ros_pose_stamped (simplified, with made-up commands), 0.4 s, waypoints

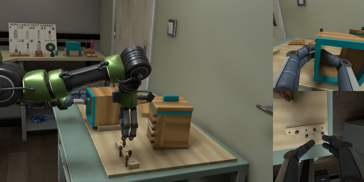R 611 -280 914, -1 -10 -99, -7 -99 10, 19, tips 0 -18 145, 12 18 147, -12 17 147. L 590 95 913, 100 8 0, 8 -100 -2, 5, tips 0 11 143, 12 -11 145, -12 -11 145. Base. Camera 312 -1055 1296, 37 89 -28, 93 -37 6
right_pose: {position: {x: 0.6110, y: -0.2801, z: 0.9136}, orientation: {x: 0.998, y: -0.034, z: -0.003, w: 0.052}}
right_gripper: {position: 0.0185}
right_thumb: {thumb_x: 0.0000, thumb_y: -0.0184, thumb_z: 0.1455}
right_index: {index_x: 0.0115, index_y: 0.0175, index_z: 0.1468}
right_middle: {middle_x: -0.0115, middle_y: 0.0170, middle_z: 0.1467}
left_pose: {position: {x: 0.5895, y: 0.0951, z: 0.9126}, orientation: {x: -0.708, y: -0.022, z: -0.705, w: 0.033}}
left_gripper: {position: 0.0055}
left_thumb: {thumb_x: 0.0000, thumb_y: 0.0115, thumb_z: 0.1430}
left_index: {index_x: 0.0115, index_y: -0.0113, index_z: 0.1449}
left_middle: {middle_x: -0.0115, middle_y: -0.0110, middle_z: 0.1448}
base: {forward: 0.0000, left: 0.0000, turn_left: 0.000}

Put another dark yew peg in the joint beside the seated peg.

right_pose: {position: {x: 0.6078, y: -0.2986, z: 0.9047}, orientation: {x: 0.998, y: -0.024, z: -0.002, w: 0.063}}
right_gripper: {position: 0.0191}
right_thumb: {thumb_x: 0.0000, thumb_y: -0.0186, thumb_z: 0.1455}
right_index: {index_x: 0.0115, index_y: 0.0176, index_z: 0.1471}
right_middle: {middle_x: -0.0115, middle_y: 0.0173, middle_z: 0.1468}
left_pose: {position: {x: 0.5898, y: 0.0949, z: 0.9127}, orientation: {x: -0.708, y: -0.022, z: -0.705, w: 0.033}}
left_gripper: {position: 0.0000}
left_thumb: {thumb_x: 0.0000, thumb_y: -0.0050, thumb_z: 0.1355}
left_index: {index_x: 0.0115, index_y: 0.0073, index_z: 0.1359}
left_middle: {middle_x: -0.0115, middle_y: 0.0058, middle_z: 0.1365}
base: {forward: -0.0001, left: 0.0001, turn_left: 0.000}
